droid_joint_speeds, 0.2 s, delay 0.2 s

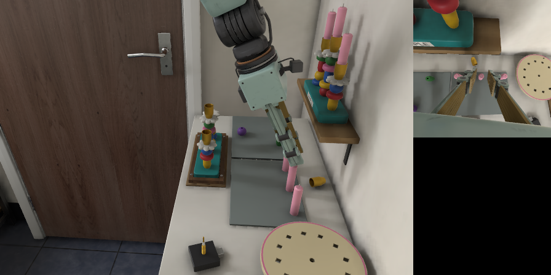R joints -32 49 97 -52 21 -94, 869 417 133, 44 -6 -90, -13 -99 0, 36. Torso joints 158. Base. Camera 711 -254 599, -7 84 -54, 100 8 -1

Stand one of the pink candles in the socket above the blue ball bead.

[0.00, 0.12, -0.02, -0.23, -0.05, 0.24, 0.79, 0.000, 0.000, 0.000, 0.00]
